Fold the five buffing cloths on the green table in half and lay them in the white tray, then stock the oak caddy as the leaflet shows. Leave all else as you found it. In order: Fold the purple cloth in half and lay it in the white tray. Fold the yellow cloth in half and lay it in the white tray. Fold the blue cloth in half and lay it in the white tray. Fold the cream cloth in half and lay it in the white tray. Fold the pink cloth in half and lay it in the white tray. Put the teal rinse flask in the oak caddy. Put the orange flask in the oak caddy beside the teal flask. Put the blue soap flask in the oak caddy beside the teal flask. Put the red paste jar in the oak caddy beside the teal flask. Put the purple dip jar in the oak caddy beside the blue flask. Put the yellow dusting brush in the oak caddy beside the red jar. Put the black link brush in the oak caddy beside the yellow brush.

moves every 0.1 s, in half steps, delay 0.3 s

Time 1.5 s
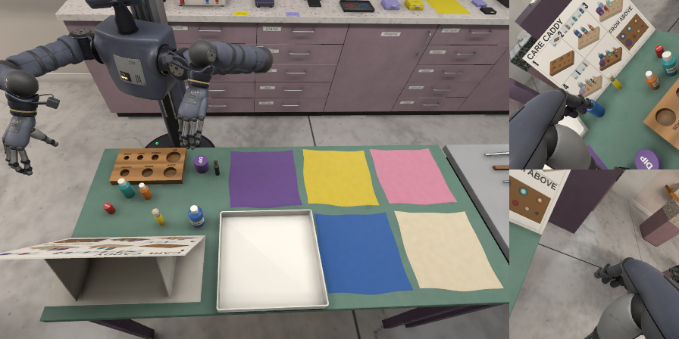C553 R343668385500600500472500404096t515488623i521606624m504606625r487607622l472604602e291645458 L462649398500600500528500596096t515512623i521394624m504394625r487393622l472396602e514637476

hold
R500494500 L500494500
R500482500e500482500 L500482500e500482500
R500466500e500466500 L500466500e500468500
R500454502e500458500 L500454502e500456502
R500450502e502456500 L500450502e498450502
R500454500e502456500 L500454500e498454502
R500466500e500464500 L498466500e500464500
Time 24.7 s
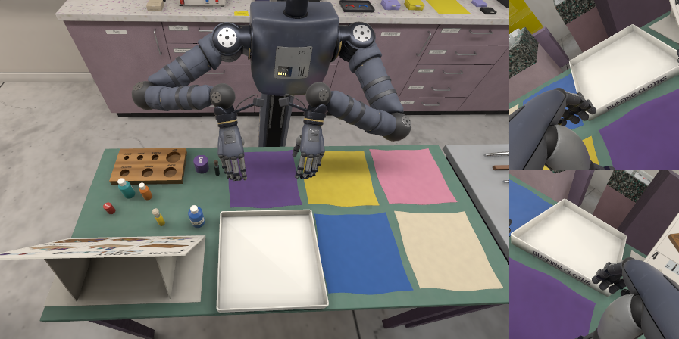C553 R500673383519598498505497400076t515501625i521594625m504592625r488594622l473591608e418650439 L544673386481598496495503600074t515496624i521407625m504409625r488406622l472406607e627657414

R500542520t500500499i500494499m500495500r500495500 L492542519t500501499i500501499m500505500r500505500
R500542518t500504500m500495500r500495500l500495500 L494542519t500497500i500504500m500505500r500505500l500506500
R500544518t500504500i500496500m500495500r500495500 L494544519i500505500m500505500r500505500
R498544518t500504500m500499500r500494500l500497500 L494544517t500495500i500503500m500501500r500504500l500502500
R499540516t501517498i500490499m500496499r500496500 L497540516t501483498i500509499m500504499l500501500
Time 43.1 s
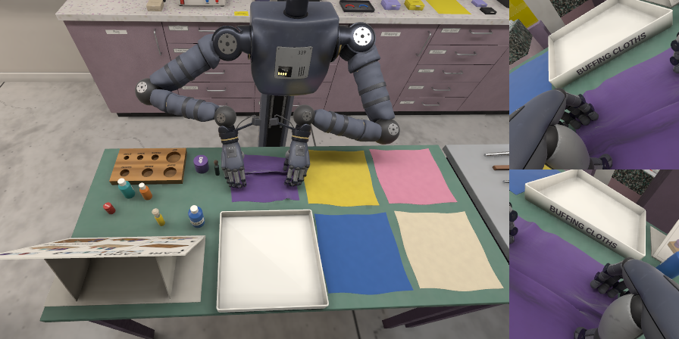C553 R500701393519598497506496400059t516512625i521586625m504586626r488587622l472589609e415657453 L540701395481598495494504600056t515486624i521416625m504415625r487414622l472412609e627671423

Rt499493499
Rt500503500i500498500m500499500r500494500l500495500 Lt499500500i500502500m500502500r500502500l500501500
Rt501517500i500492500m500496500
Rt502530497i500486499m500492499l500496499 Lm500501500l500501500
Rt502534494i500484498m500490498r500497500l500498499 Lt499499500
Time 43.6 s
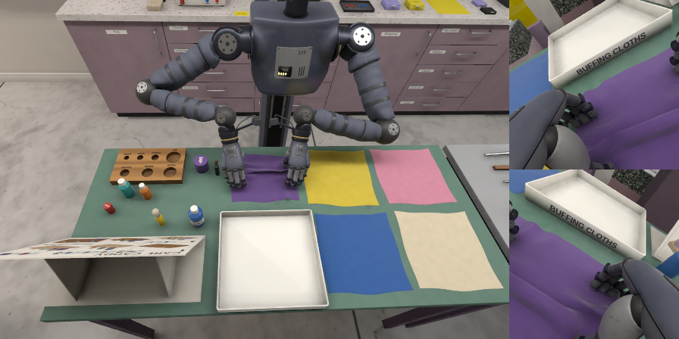C553 R500701393519598497506496400067t515504624i521586625m504587625r488587622l472588609e415657453 L540701395481598495495504600064t516493624i521414625m504414625r487413622l472411609e627671423

Rt501522495m500491498r500495500l500496500 Lt500497500i500502500m500502500r500502500l500503500
Rt500504499i500498500m500496500r500497500l500498500 Lt500493500i500503500r500506500l500506500
Rt498485504i500508501m500502501r499500500l500501500 Lt501483499i500508500m500504500
Rt498474505i500513502m500506502r500503500l500504500 Lt501475497i500512499m500506499r500505500l500504500
Rt499477503i500511501m500506501r500504500 Lt499502500i500499500m500500501r500498500l500497500
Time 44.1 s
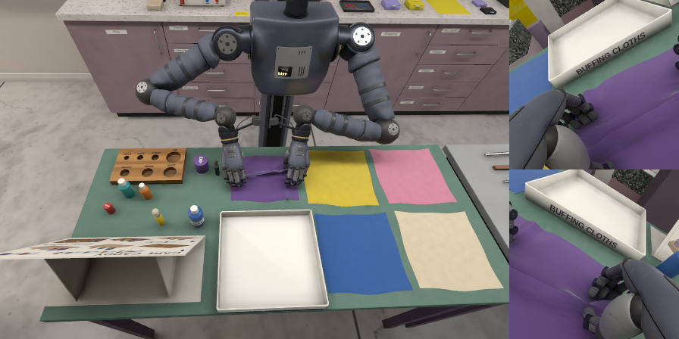C553 R500701393519598497506496400018t517539619i521568624m504576624r488580622l472581609e415657453 L540701396481598495495504600060t515492624i521416625m504416625r487416622l472415609e627671423

Lm500498500
Rt500491500m500503500
Rt499494500m500502500 Lt500508500r500498500
Rt499494500m500502500 Lt500506500m500499500
Lt500506500
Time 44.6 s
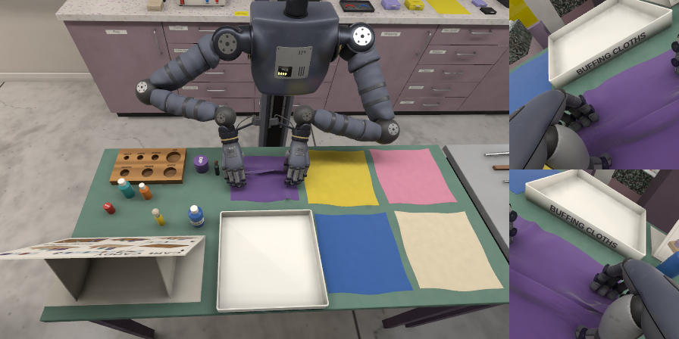C553 R500701393519598497506496400052t516514624i521582626m504582625r488583622l472584609e415657453 L540701395481598495494504600050t515484624i521419625m504419625r487418622l472416609e627671423

Rt499499501i500498500m500498500r500498500l500499500 Lt500502500i500501500m500502500r500502500l500502500
Rt500507500i500497500m500498500r500494500l500495500 Lt500501500
Rt500515499i500493500m500497500
Rt501522497i500490499m500495499r500496500 Lt500500501i500501500
Rt501519497i500491499m500494499r500496500l500497500 Lt500498501i500503500m500502500r500502500l500502500
Rt501509498i500494499m500493499r500494500l500494500 Lt500494500i500503500m500501500r500506500l500505500
Rt500500501m500495500r500492500l501492500 Lt501483498i500508500m500504500l500505500
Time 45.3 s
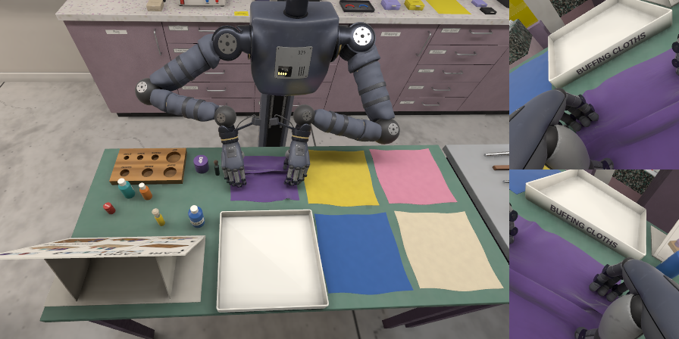C553 R500701394519598497506496400049t515516624i521579626m504581625r488578622l472580609e415657453 L540701396481598495495504600053t515487624i521419625m504420625r487419622l472417609e627671423

Rt499496501i500499500r500492500l501493500 Lt502473494i500513498m500507499r500505500l500504500
Rt499496502m500498501 Lt501479496i500511498m500507499r500504500l500504500
Rt499495501i500501501m500500501r500497500l499500500 Lt499511501i500496500m500500501r500498500l500499500
Rt500491502i500504501m500502501r500502500l500505500 Lt498519504m500497501
Rt500489501i500506501m500504500r500505499l500508500 Lt499517503r500497500l500497500
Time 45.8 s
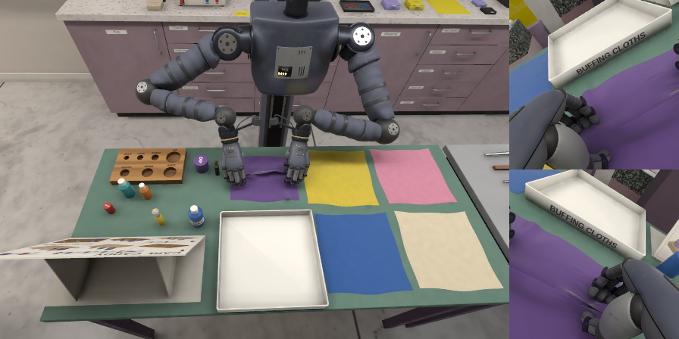C553 R500701393519598497506495400025t516532623i521569624m504573624r488572622l473572609e415657453 L540701396481598495495504600031t516472623i521428625m504424625r487425622l472423609e627671423

Rr500505499
Rt500493500i500503500m500503500r500504500
Rt499493500 Lt500504500r500501500
Rt499493500
Rt499496501i500499500m500499501r500498500l500499500 Lt500501500i500502500m500501500r500502500l500502500
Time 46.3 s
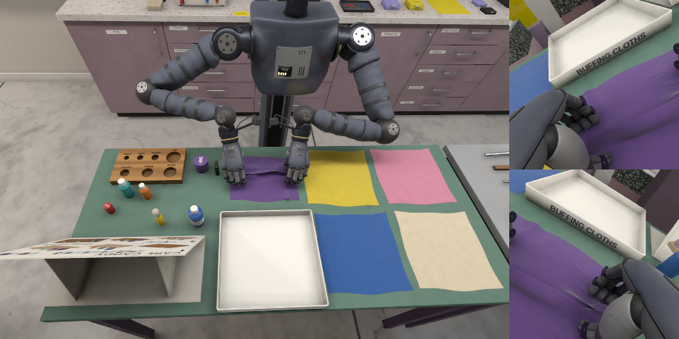C553 R500701393519598497506496400038t515522624i521575626m504575625r488575621l473578609e415657453 L540701395481598495495504600041t515480624i521424625m504424625r487423622l472421609e627671423

Rt500498501m500501501r500497500l500498500 Lt500493500r500506500l500506500
Rt500507499i500496499m500499500r500494500l500494500 Lt501484498i500507499m500504499
Rt501515497i500492499m500497499r500494500 Lt502477495i500510499m500506499
Rt501516497m500496499l500496500 Lt501483496r500503500l500503500
Rt501508499r500497500l500497500 Lt500496499i500504500m500504500r500505500l500504500
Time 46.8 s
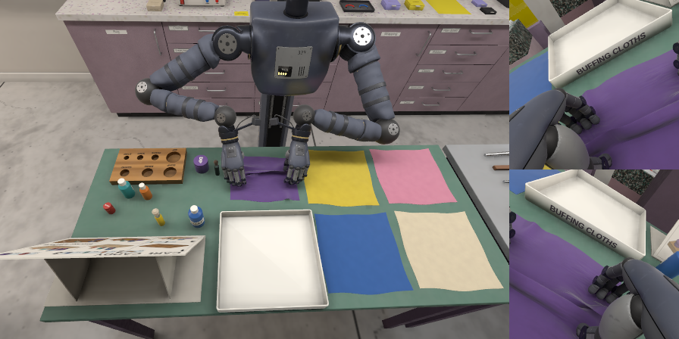C553 R500701393519598497506496400042t515518624i521575626m504575625r488575622l473577609e415657453 L540701396481598495495504600042t515482624i521425625m504424625r487425622l472424609e627671423

Rt500500501m500497500r500496500l500496500 Lt499504502m500503500r500506500l500505500
Rt499497501r500495500l500496500 Lt499507503i500499501l500504500
Rt499496501l500497500 Lr500505500l500503500
Rm500499501r500495499l500498500 Lt500504502m500501501l501503500
Rt500489502i500507501m500504501r500506499l500509500 Lr500504500
